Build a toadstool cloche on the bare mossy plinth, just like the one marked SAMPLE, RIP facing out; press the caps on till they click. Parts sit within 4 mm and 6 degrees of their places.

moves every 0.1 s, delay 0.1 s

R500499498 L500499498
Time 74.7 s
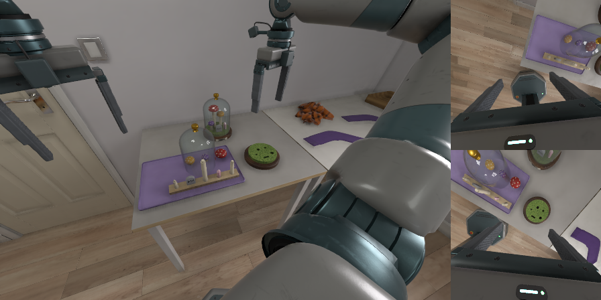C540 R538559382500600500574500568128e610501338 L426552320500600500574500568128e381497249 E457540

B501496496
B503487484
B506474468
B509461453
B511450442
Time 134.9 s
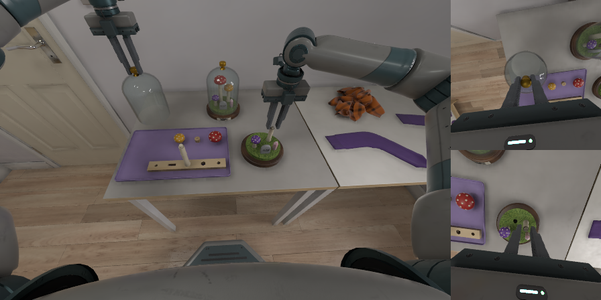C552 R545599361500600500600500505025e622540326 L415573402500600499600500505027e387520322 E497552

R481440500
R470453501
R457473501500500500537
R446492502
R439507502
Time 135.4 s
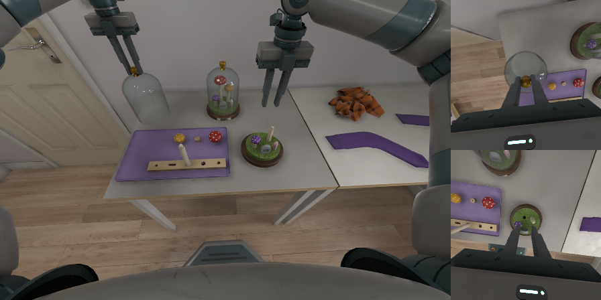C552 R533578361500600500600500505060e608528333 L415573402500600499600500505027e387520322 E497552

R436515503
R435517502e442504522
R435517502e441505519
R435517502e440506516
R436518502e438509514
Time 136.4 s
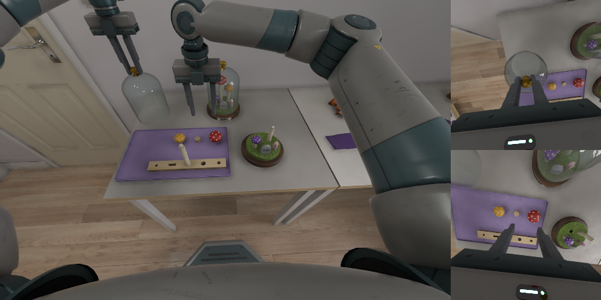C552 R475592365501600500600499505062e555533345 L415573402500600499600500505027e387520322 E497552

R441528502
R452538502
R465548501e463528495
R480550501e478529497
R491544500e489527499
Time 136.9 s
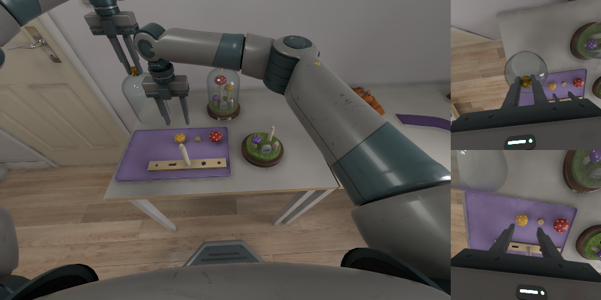C552 R453608366501600500600499505062e534543343 L416573402500600499600500505027e388520322 E497552

R498530500e496521500
Re498512500
R501504499
hold
R501499499500500500500
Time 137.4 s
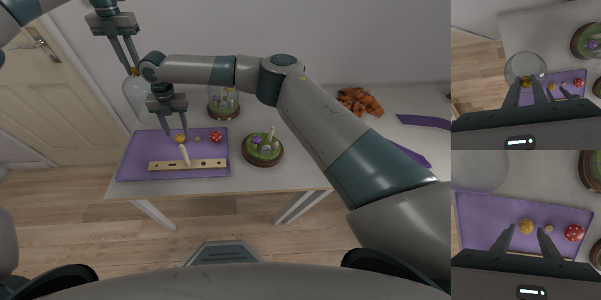C552 R451619366500600500600500505062e534548343 L416573402500600499600500505027e388520322 E497552

hold
hold
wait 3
R502498499
R503498499
hold
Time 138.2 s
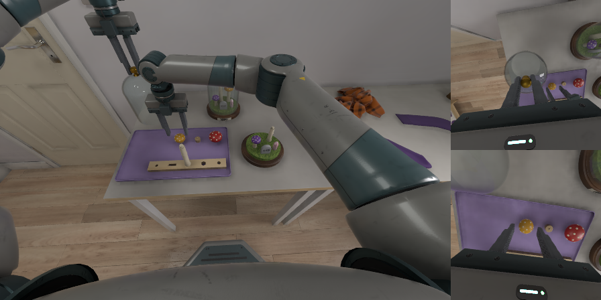C552 R451619366500600500600500505062e534548343 L416573402500600499600500505027e388520322 E497552

hold
hold
R501510499
R501521499
R501527498
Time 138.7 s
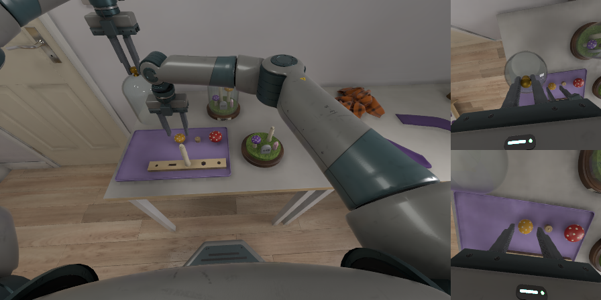C552 R452621366500600500600500505062e534549343 L416573402500600499600500505027e388520322 E497552

R501523499
R501515499
hold
hold
R501499499500500500460
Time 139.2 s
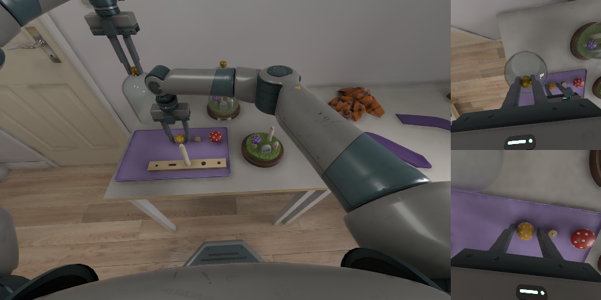C552 R452629366500600500600500505062e534555343 L416573402500600499600500505027e388520322 E497552

R501499499500500500460
R501499499500500500460
R501498499500500501490
R501496499500500501490
R501487499500500500490e498491500
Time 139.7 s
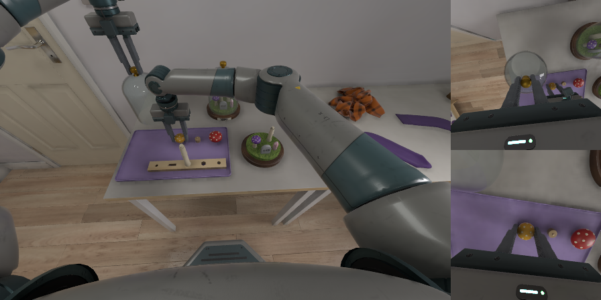C552 R452628366500600500600500505045e534555343 L416573402500600499600500505027e388520322 E497552

R503474498 Le504500502
R510458498
R521448498
R537452497
R551459497
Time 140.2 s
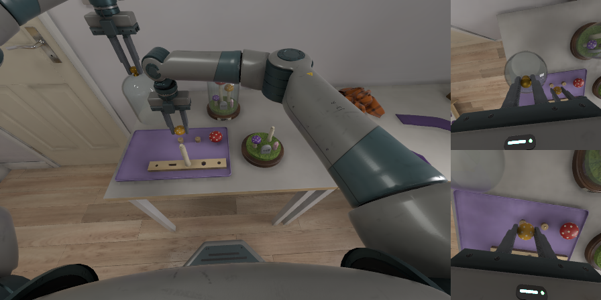C552 R458612366500600501600500505045e541543344 L416573402500600500600500505027e388520322 E497552

R560468496
R564472496499500500500
R565475495
R566476495e560489497
R566477495e561487493
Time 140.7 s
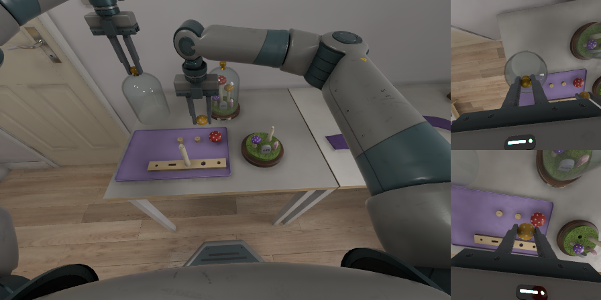C552 R484600364499600501600501505045e568537345 L415573402500600499600500505027e387520322 E497552

R567477495
R567476495
R566476495
R566476495
R566477495
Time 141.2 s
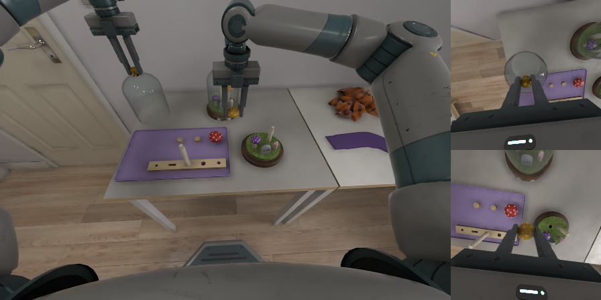C552 R513589362499600500600501505045e595533339 L415573402500600499600500505027e387520322 E497552

R566478495
R565481495e549494475
R558494496
R550511496
R536533497
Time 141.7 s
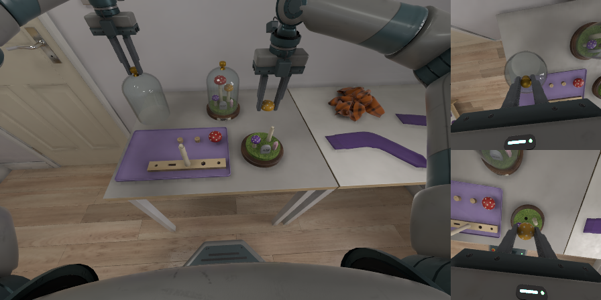C552 R540585361499600500600501505045e617532328 L415573402500600499600500505027e387520322 E497552

R523547498
R512547499
R504538499
R501522499
hold
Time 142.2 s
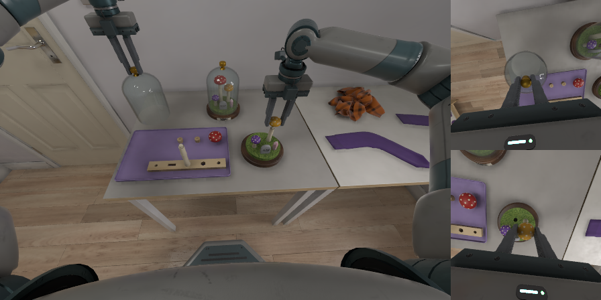C552 R546602361500600499600500505045e623542326 L415573402500600499600500505027e387520322 E497552

R500501498
hold
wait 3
R499499499
hold
hold
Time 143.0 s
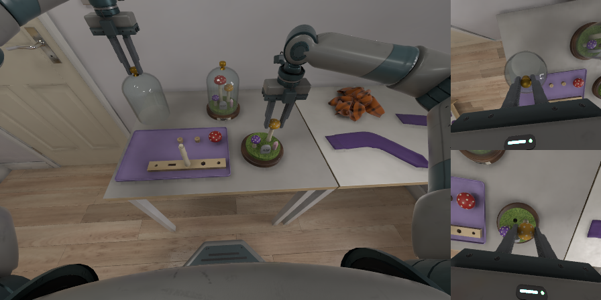C552 R546603361500600500600500505045e623543326 L415573402500600499600500505027e387520322 E497552

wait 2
R500501499
R500503499
R500505499
R501505499
R501505499
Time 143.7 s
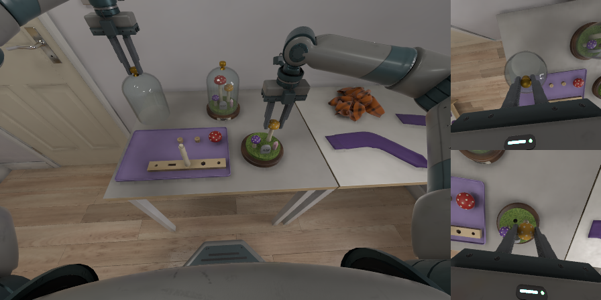C552 R546604361500600500600500505045e623544326 L415573402500600499600500505027e387520322 E497552

R500505499
R500505499e499501501
R500505499
R500505499
R500506499
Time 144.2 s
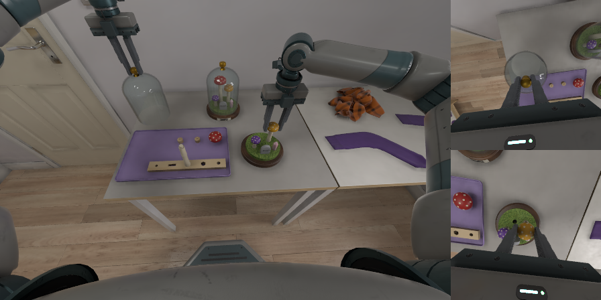C552 R546608361500600500600500505045e623545326 L415574402500600500600500505027e387520322 E497552

R500507499
R501509499
R501506499
R501504499
R501501499
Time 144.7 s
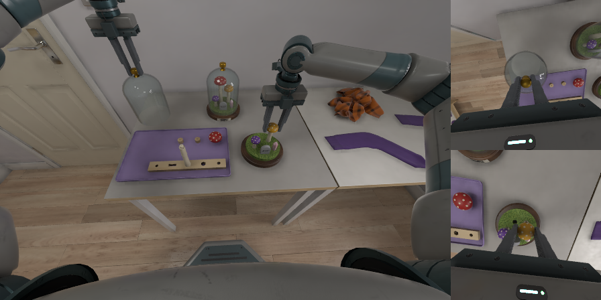C552 R546608361499600500600501505045e623545326 L415574402500600500600500505027e387520323 E497552

R501499499
hold
hold
R500499498501500500510
R500499498500500500509
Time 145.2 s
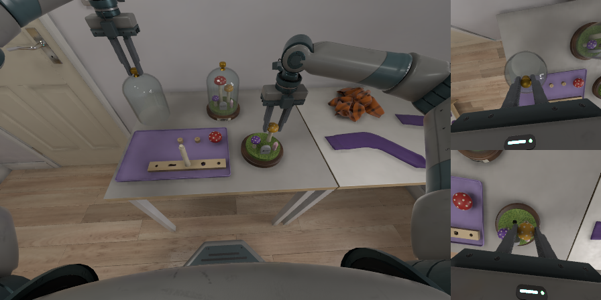C552 R546608361500600500600500505055e623545326 L415574402500600499600500505027e387520322 E497552

hold
hold
R500496499
R500485499
R500471499
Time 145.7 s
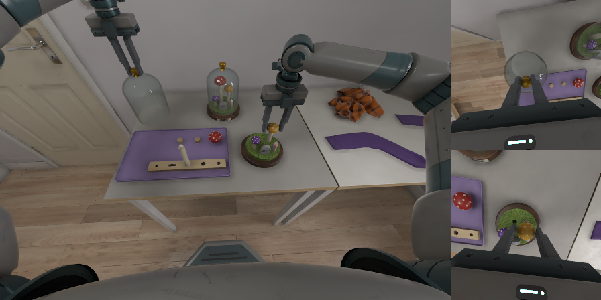C552 R546607361500600499600500505054e623545326 L415574402500600499600500505027e387520322 E497552

R498454498
R495443497
R487438495e485464505
R479440492500500499481e478463508
R466452488
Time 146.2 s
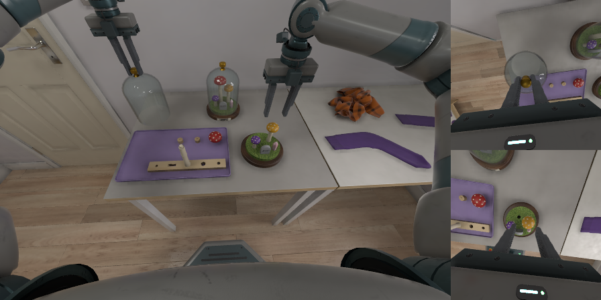C552 R542583359500600500600500505039e619531327 L415573402500600499600500505027e387520322 E497552

R454465484
R444481481500500500500
R439490479
R438495477
R438496477
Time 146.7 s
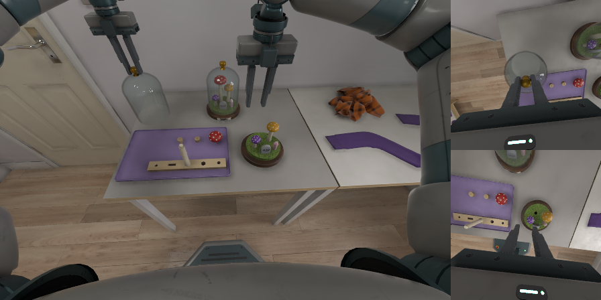C552 R518573352500600500600500505035e600522335 L415573402500600499600500505027e387520322 E497552

R438496478
R437497478e442490513
R437497478e441490510
R438497478e440490507
R438497478
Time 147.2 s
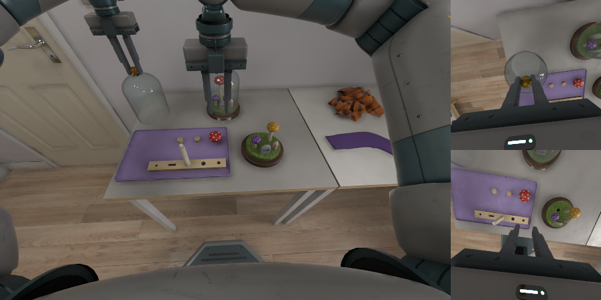C552 R490572342501600500600499505035e574517341 L415573402500600499600500505027e387520322 E497552

R440501478
R446514480
R454528483
R468544488
R480551492
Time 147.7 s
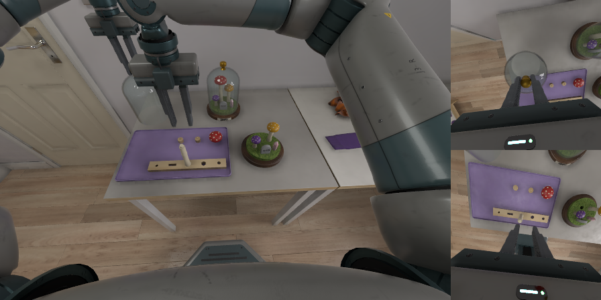C552 R467581335501600500600499505035e551520342 L416573402500600499600500505027e388520322 E497552

R491547496
R497537497
R500521498
hold
R501501499
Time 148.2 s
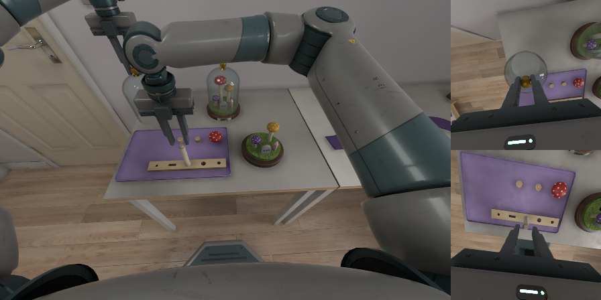C552 R464596334500600500600500505035e548529344 L416573402500600499600500505027e388520322 E497552

hold
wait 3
R502498499
hold
hold
hold
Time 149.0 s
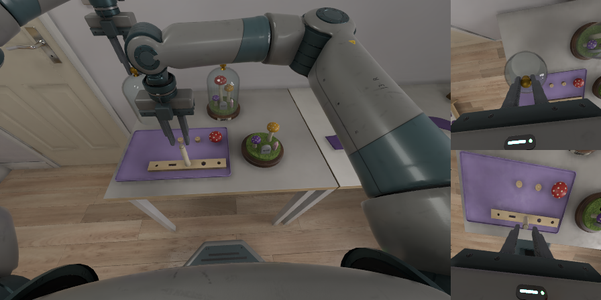C552 R465596334500600500600500505035e549529344 L415573402500600499600500505027e388520322 E497552

R501510499e500505501
R501521500
R501527500
R501523499
R501514499
hold
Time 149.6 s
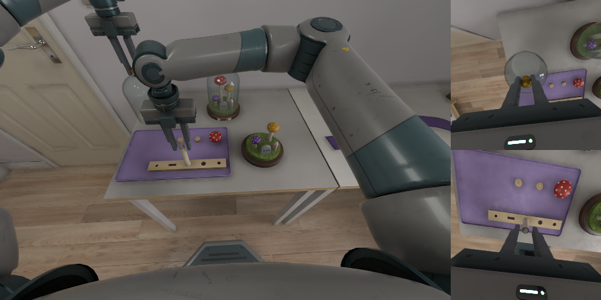C552 R465605334500600500600500505035e549534345 L416573402500600499600500505027e388520322 E497552

R501500499
R501499499500501500465
hold
hold
hold
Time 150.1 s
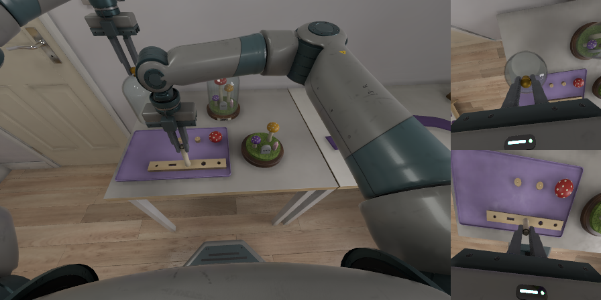C552 R465605334500600500600500504017e549534345 L415573402500600499600500505027e388520322 E497552

R501497498
R501488498
R502474499
R505457501
R511445503
R521441506
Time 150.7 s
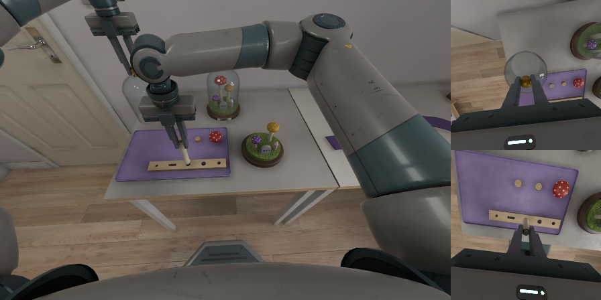C552 R465596334500600500600500504017e550527344 L416573402500600499600500505027e388520322 E497552

R531443509e528469494
R542450513e538474494
R550456516e545478493
R554461517e548485493
R556464518500500499500
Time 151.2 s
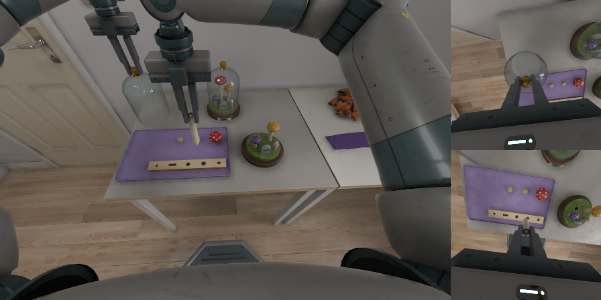C552 R481572340500600500600500504017e568515341 L416573402500600499600500505027e388520322 E497552

R556465519
R556465518e547478483
R556464519e546476480
R556463518e544472476
R556464518e541477476
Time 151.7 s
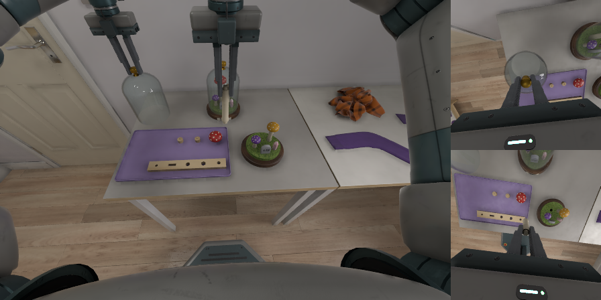C552 R506557349500600500600500504017e589506333 L415573402500600499600500505027e387520322 E497552

R555466518e537477475
R550474517e532482477
R544486514e528492483
R536509511e525508492
R529532509e524521499
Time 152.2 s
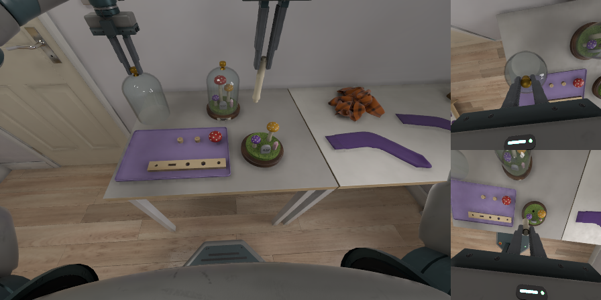C552 R527546357500600500600500504017e604500324 L415573402500600499600500505027e387520322 E497552

R521551506
R515561504
R510565502
R506566501
R504565500e508534508
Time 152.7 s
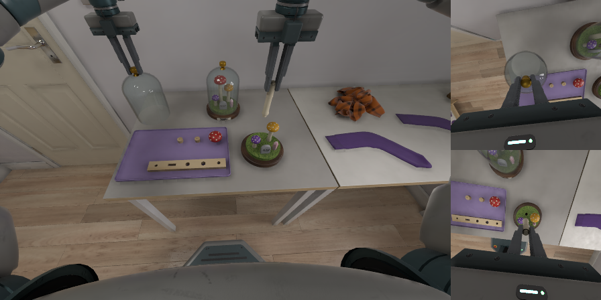C552 R535570360501600500600499504017e613514326 L415573402500600499600500505027e387520322 E497552

R502562499e506537509
R501552499e504534508
R500539499
R500521499
hold
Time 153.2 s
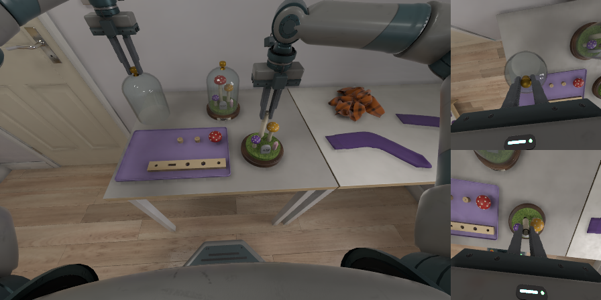C552 R536593360501600500600499504017e615526328 L415573402500600499600500505027e387520322 E497552

hold
hold
hold
R500500499
R500502499
R499504499
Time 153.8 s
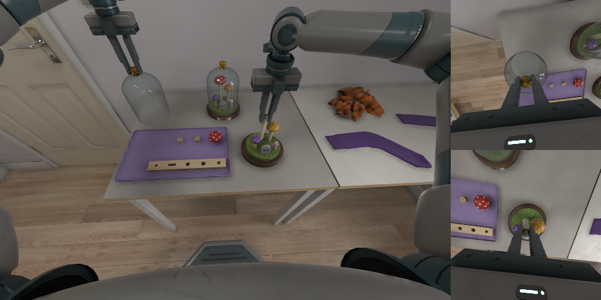C552 R536595360501600500600499504017e615527329 L415573402500600499600500505027e387520322 E497552

R499505499
R500505499
R500505499
R500505499
R500505499
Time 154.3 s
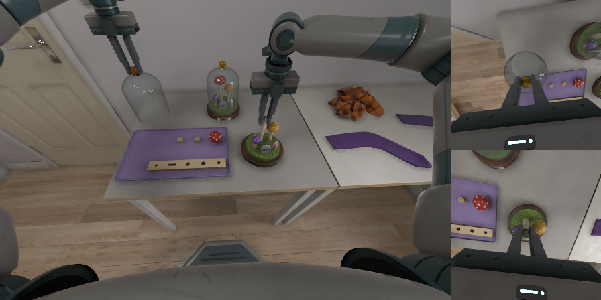C552 R536598360501600500600499504017e615529329 L415573402500600499600500505027e387520322 E497552

R500505499
R500505499
R500505499
hold
R501500499
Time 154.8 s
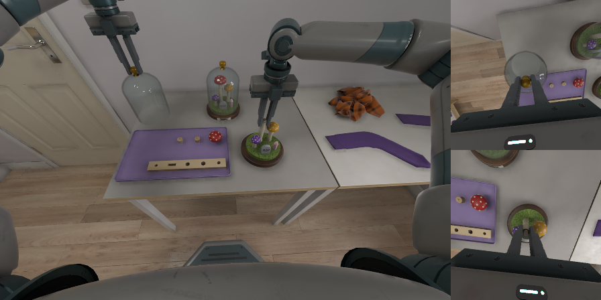C552 R536600360501600500600499504017e615530330 L415573402500600499600500505027e387520322 E497552

hold
hold
R500500499500500500510
hold
hold
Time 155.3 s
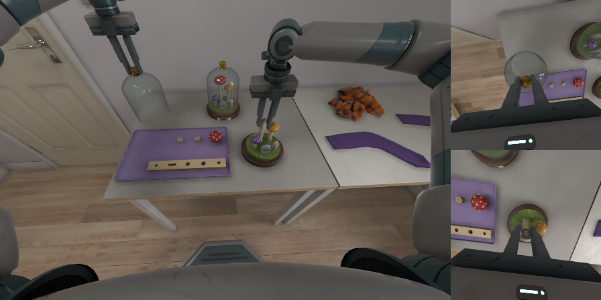C552 R536600360501600500600499504027e615530329 L415573402500600499600500505027e387520322 E497552

hold
R501491499
R501478499
R499461499
R496446499e491472498
R489442500e485468500
